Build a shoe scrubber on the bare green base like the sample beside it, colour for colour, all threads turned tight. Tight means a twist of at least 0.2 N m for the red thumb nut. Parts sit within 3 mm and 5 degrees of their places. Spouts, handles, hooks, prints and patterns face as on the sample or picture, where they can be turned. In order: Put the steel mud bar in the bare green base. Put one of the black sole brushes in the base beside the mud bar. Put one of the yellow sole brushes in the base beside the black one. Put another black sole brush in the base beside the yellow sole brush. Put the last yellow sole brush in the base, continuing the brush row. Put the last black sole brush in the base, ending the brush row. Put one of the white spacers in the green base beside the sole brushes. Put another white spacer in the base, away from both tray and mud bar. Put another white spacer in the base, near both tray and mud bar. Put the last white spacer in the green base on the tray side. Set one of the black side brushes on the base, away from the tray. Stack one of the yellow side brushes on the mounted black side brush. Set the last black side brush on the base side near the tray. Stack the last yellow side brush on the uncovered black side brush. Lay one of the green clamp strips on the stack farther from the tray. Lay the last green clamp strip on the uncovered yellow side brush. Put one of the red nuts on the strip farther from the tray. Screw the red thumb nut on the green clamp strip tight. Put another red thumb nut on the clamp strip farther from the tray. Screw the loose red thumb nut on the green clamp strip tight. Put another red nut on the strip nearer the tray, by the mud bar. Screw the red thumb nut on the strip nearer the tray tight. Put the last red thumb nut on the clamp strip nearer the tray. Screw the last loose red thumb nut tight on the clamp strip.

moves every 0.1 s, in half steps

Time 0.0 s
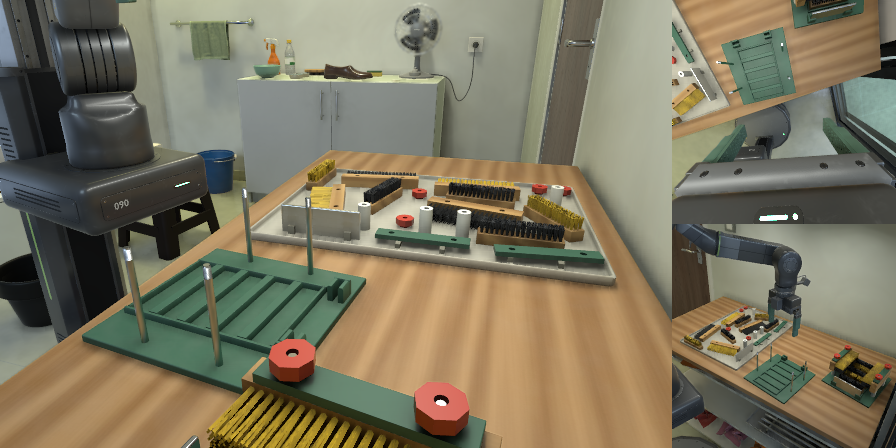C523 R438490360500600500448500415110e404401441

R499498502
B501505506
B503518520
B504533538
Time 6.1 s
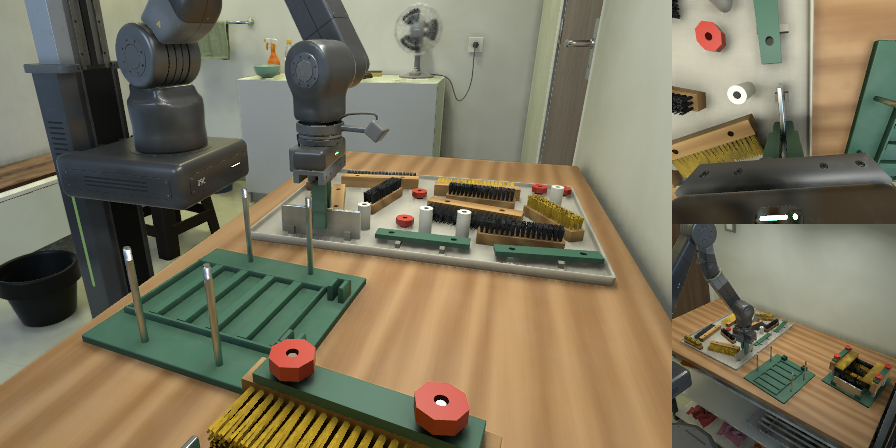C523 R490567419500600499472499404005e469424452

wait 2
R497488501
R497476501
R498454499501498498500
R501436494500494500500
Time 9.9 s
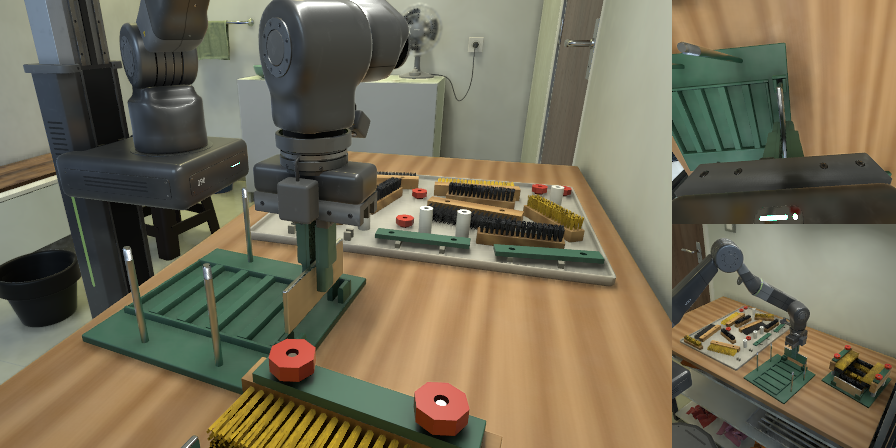C523 R491559357500600500592500461005e461440422

R497516505
R500512504
R499514502
R499518502
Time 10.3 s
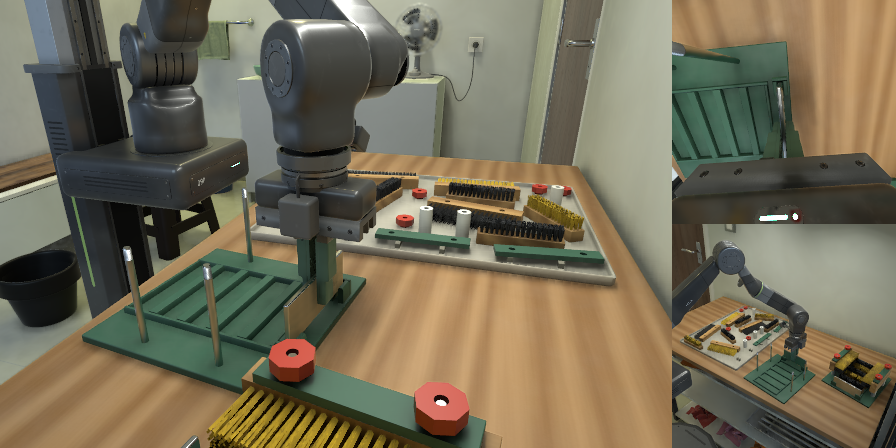C523 R491563357500600500592500461005e462442421

R499518502
R499514502
R499506502
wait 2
R499500502500500500512
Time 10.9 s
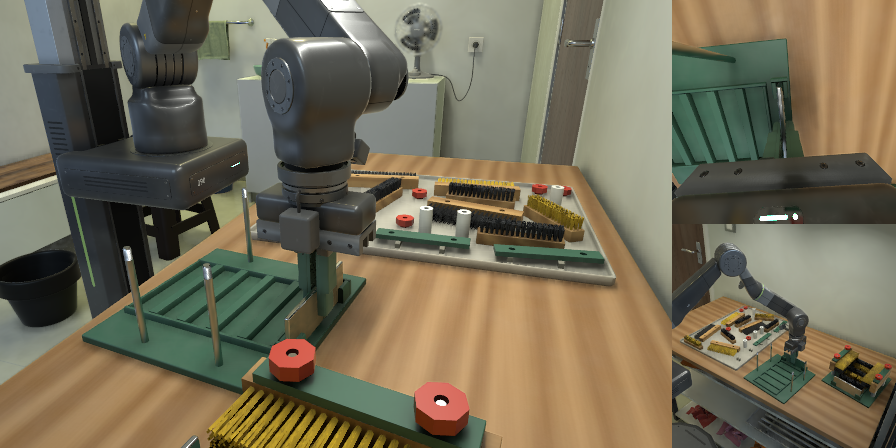C523 R491566357500600500592500461005e463444420

hold
hold
hold
hold
hold
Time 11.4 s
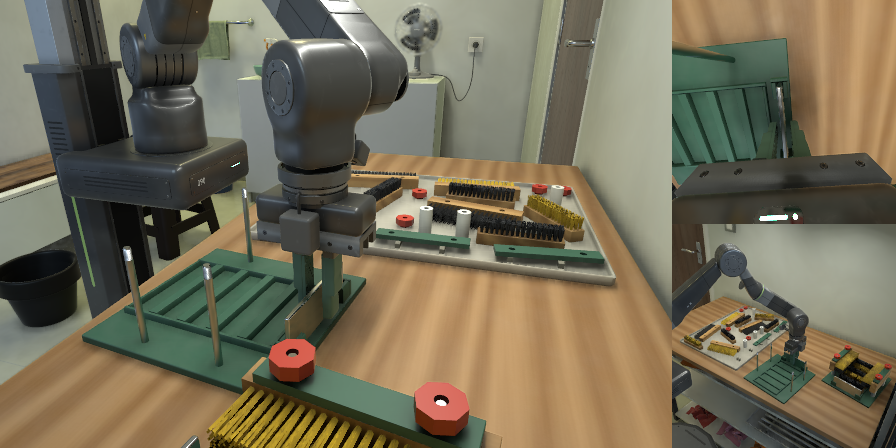C523 R491566357500600500592500461017e463444420

R499488502
R499474502
R499454502
R502440505
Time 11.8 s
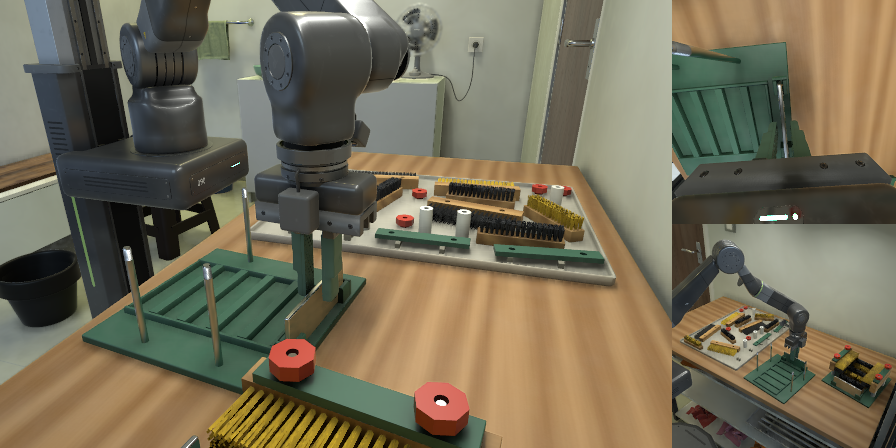C523 R491559357500600500592500461017e462441421

R510448520500508500500
R523464535500516500519
R537482553500524500500
R547492569500530500500
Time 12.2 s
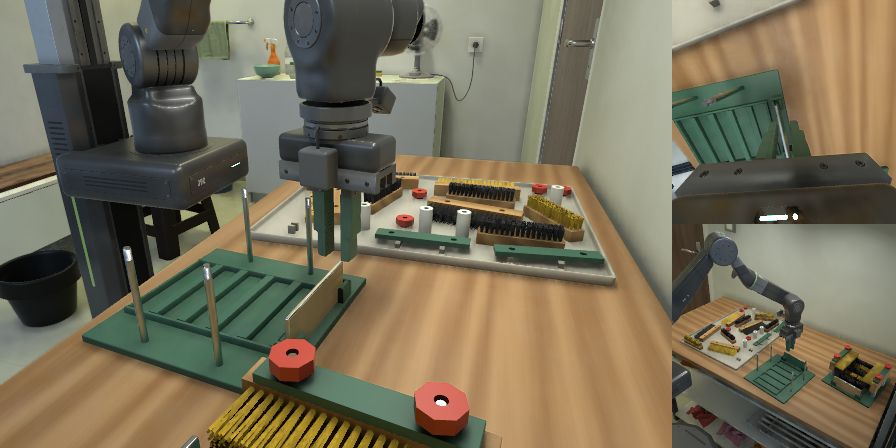C523 R498553366500600500586500448017e462435428

R552498576500534500500
R552498576500536500500
R552500576500536500500
R554500577500536500500
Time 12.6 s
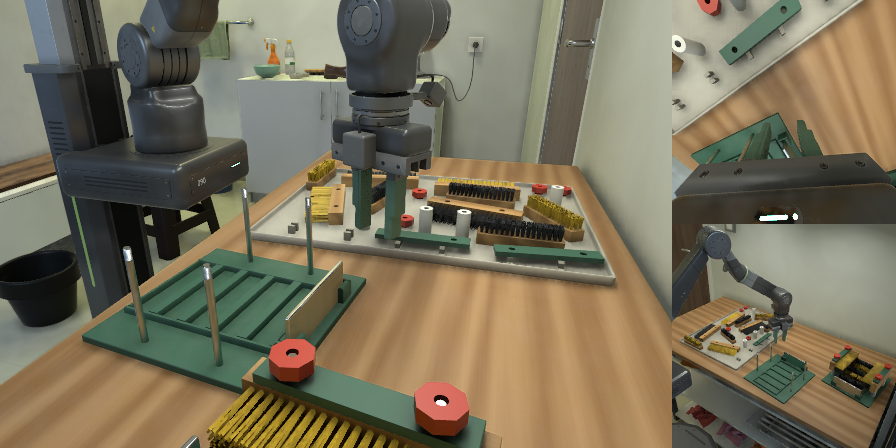C523 R510553383500600500568500427036e468432437

R554502577500534500500
R552502576500534500500
R552502578501536498500
R552500576501536498500
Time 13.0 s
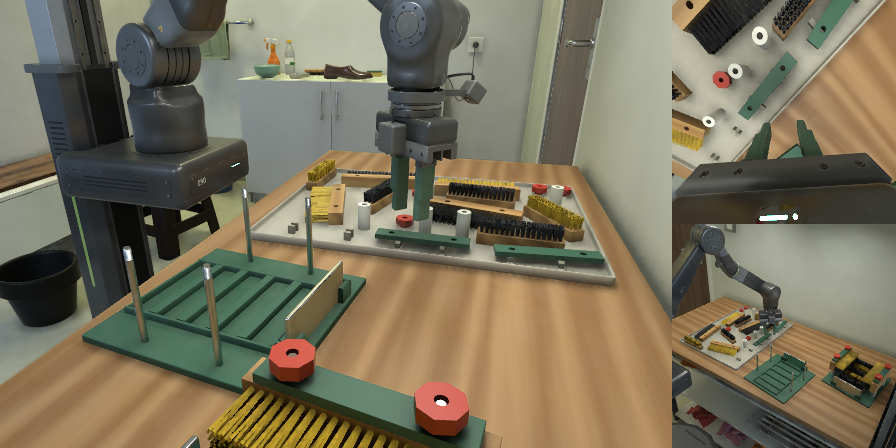C523 R522554400500600499546500411036e474431447

R552500576500536500500
R554502577500536500500
R554502577501534498500
R552500576501534498500
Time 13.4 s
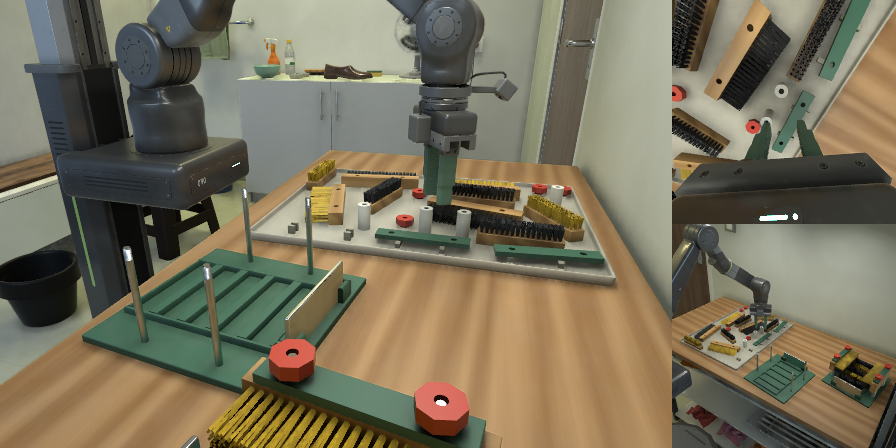C523 R534554416500600499521499402036e480432457

R552500576500536500500
R552502576502536501500
R553502574503534499500
R553502574501534498500
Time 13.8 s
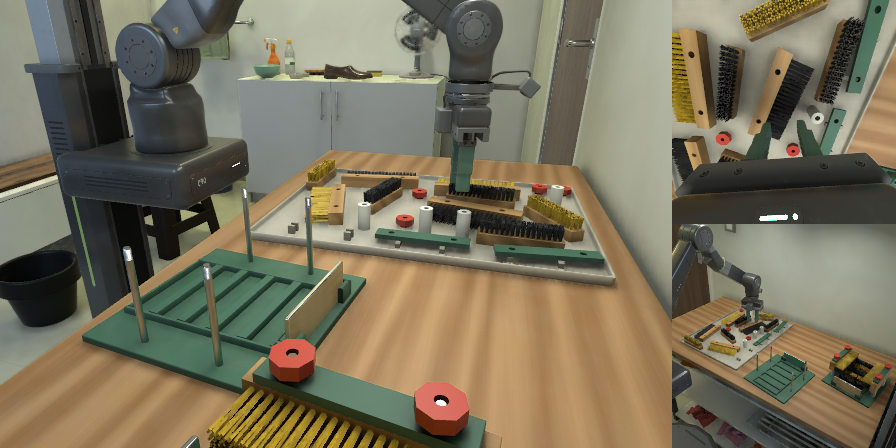C523 R546555433500600500494500400036e486434466

R552504576500536500500
R551504573500536500500
R547504564501530498500
R537504553501524498500
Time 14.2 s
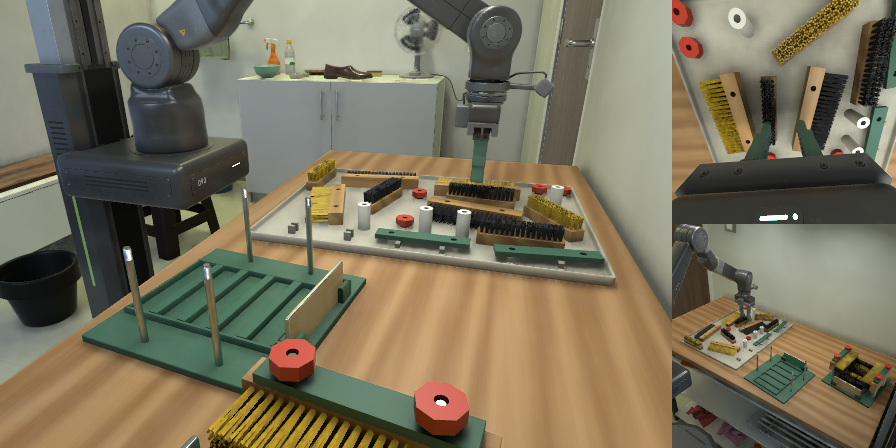C523 R557556448500600500470500405036e491438475

R524506538501518498500
R514510522500510500500
R505506509500504500500
hold
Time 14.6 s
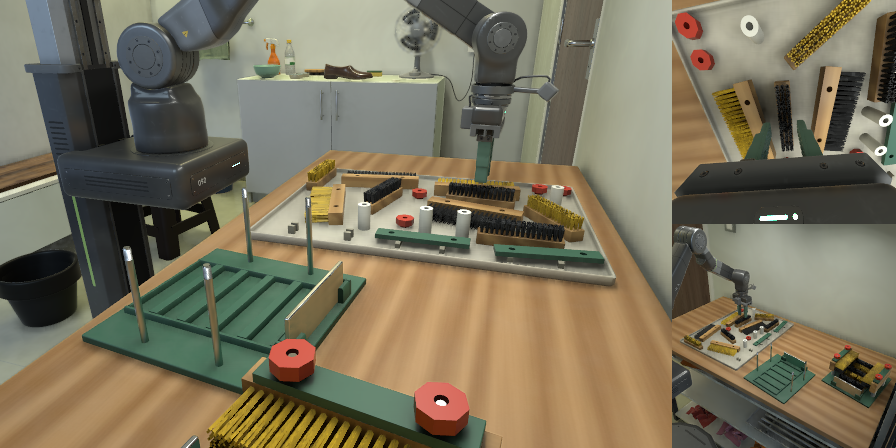C523 R560558452500600500463500407036e494440478

hold
hold
hold
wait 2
R500510496
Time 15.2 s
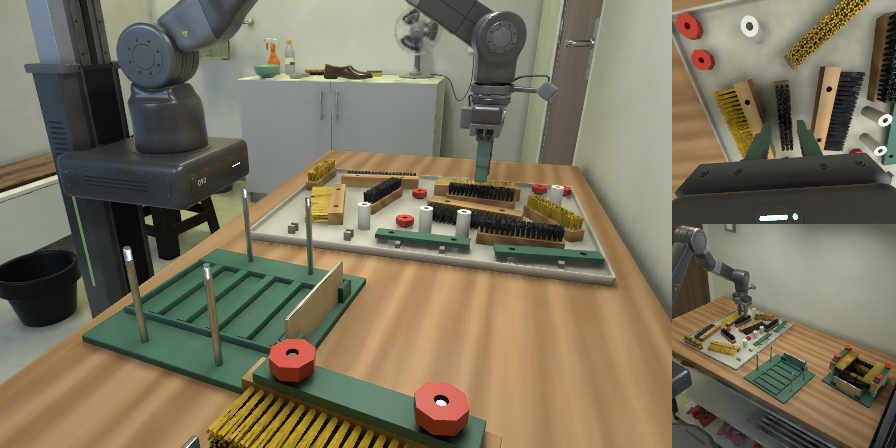C523 R560558452500600500463500407036e493440478

R501520494500502500500
R500532496
R498540499
R498536499
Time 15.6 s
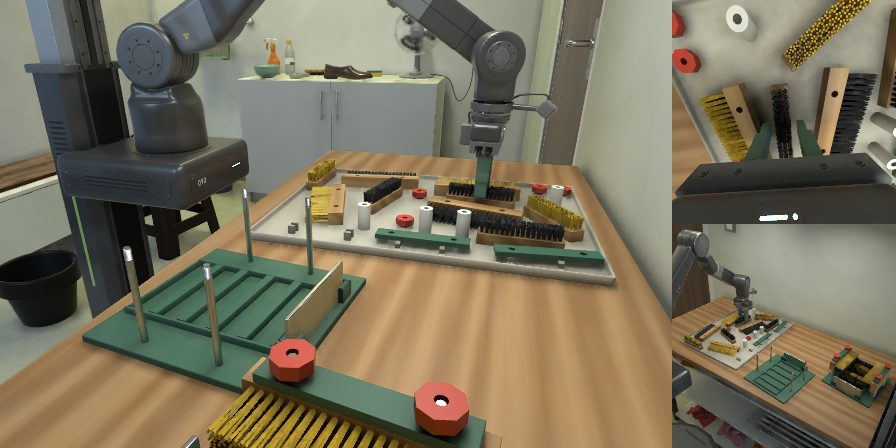C523 R561566451500600500462500407036e496444477

R498522499
R498510499
hold
hold
R499498502500500500479
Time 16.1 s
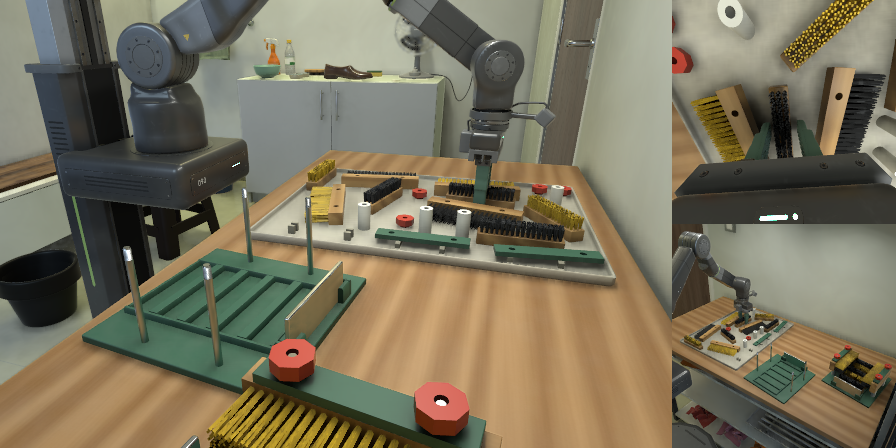C523 R561568451500600500462500407036e498446477

hold
hold
R498498499
hold
hold
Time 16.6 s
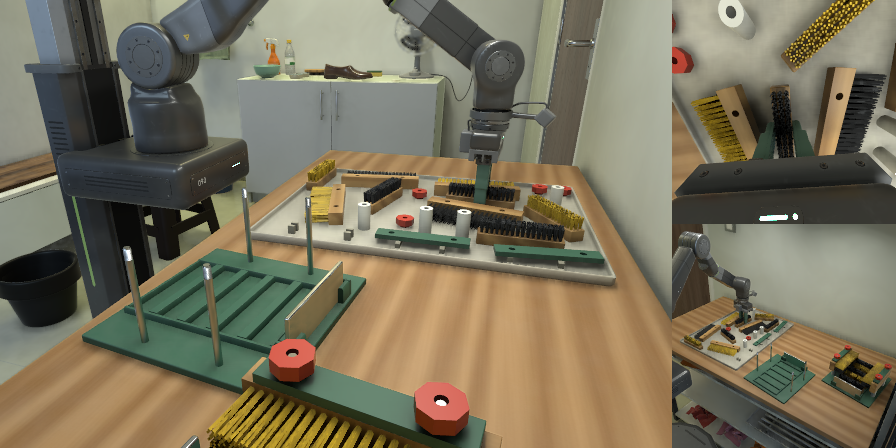C523 R561568451500600500462500407023e498446477

hold
R498498499501500498490
hold
hold
hold
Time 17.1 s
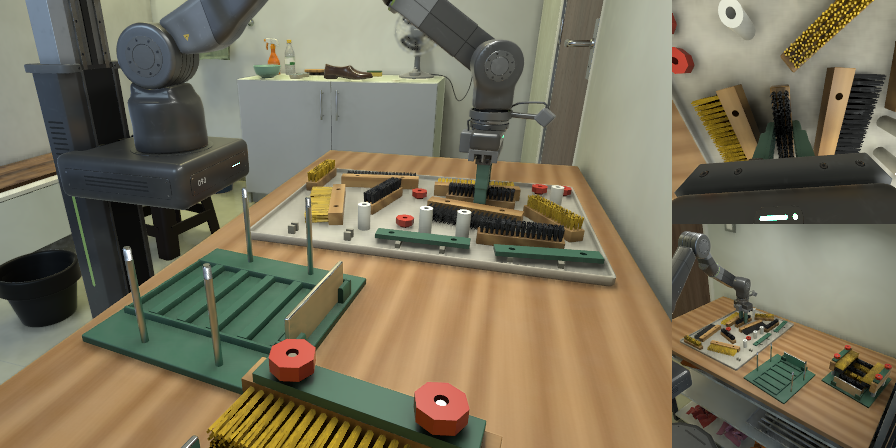C523 R561568451500600500462500407023e498446477

hold
hold
R497488501
R497474501
R498452499
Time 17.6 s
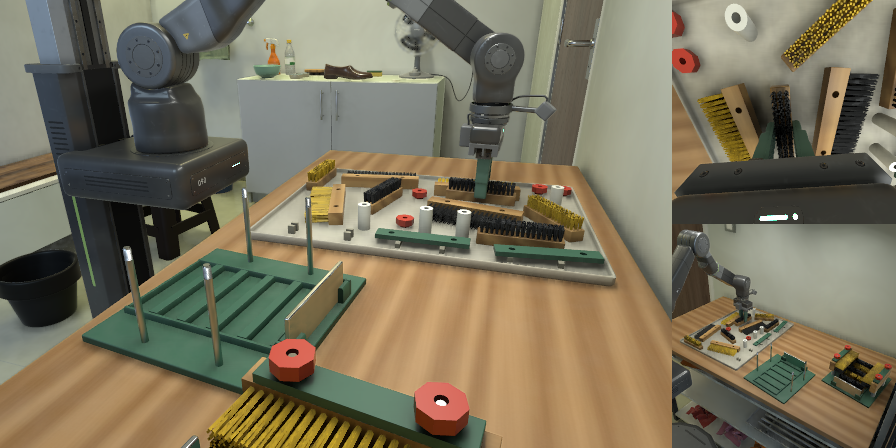C523 R560564451500600500462500407023e496444477

R495436496500502500500
R481438480500510500500
R464452463500518500500
R451466445500526500500
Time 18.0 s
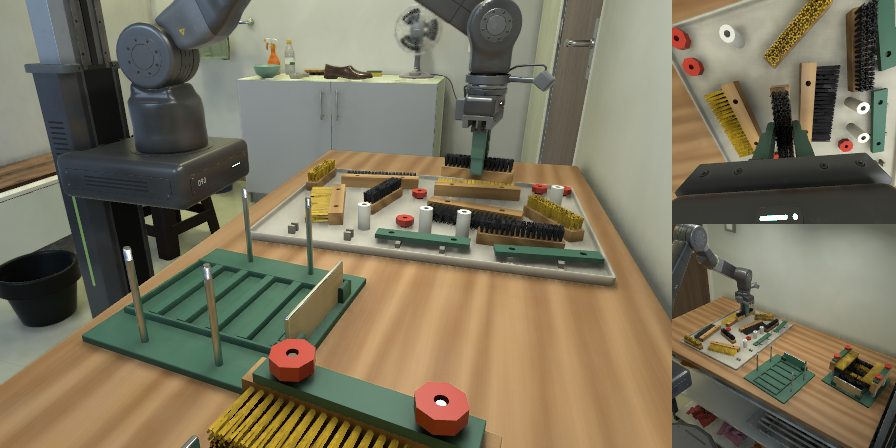C523 R555552445501600500453500412023e490436475

R443476433499534502500
R439480429499536502500
R437480428500536500500
R435480427500536500500
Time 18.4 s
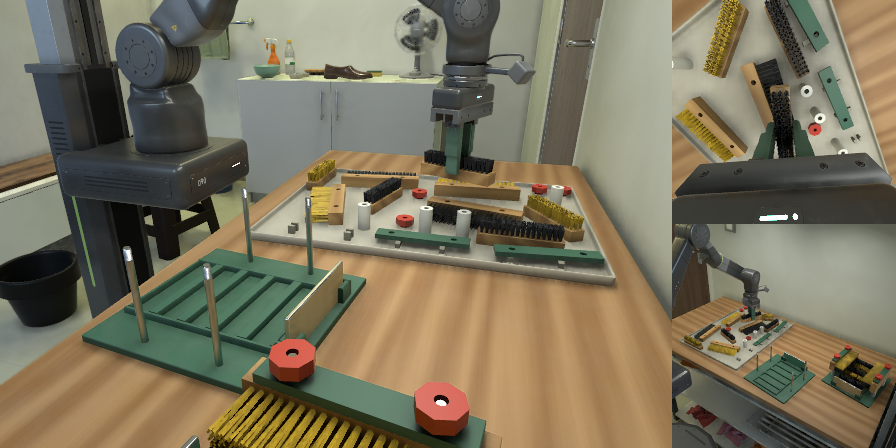C523 R542548429500600500431500428023e482430467

R437482428500536500500
R437482428500536500500
R437480428500536500500
R436480430499536502500
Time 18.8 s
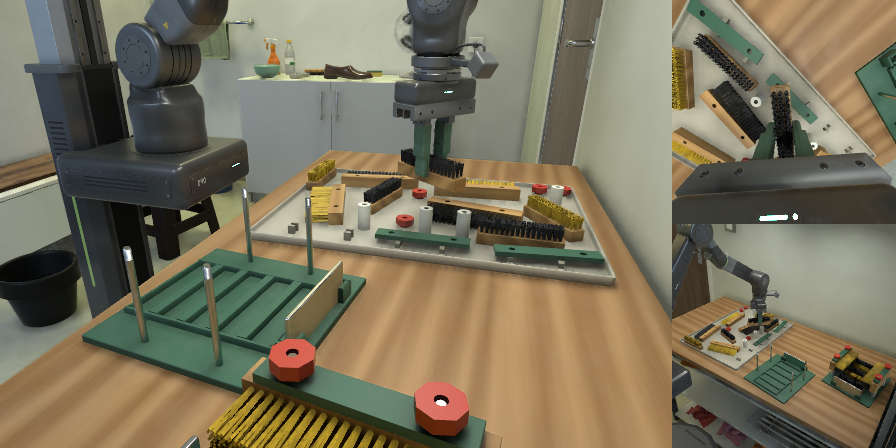C523 R530545415501600501415501447023e474426459

R436480430499536502500
R439480429498536499500
R437480428500536500500
R436480430500536500500
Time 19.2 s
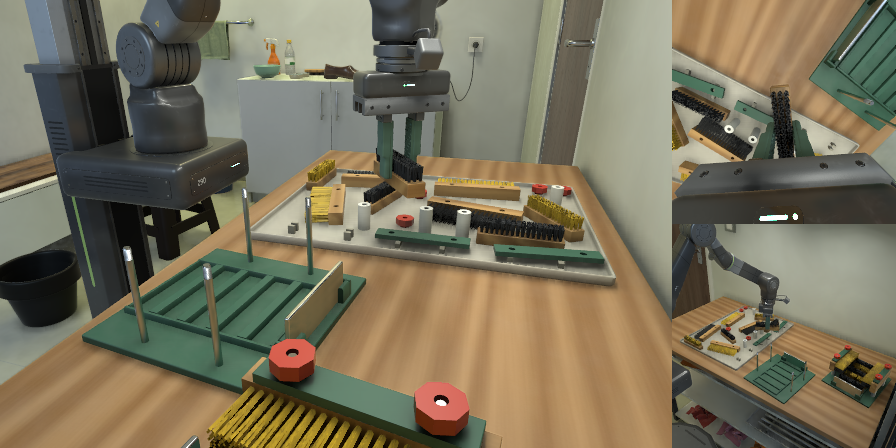C523 R514540397500600501403500476023e467423451

R438480431499536502500
R438482431499536502500
R439482429500536500500
R437482428498536499500
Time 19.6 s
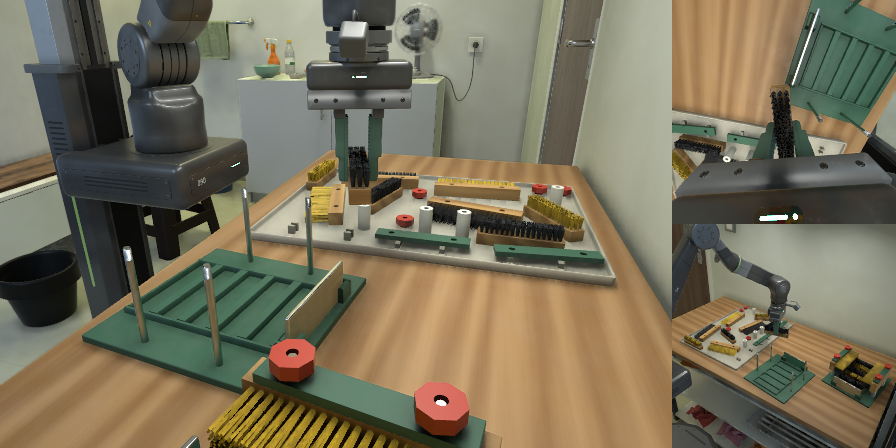C523 R501537381500600501400500503023e459422443

R436482430497536501500
R439488433499534502500
R443500438500532500500
R453520449500526500500
